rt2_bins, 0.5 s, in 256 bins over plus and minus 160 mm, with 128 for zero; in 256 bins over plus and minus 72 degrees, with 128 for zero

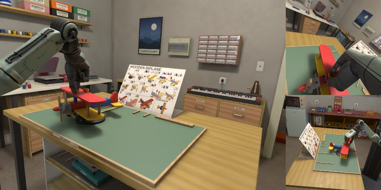R 333 -307 172, 1 0 -100, 89 -45 0, 9, tips 18 36 148, 22 74 150, 8 54 84, -14 50 74. Base. Camera -495 -254 332, 89 -40 -22, -40 -91 5

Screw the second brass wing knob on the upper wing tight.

0 128 128 128 128 128 128 221 118 120 130 135 136 129 128 128 128 128 128 128 128 128 128
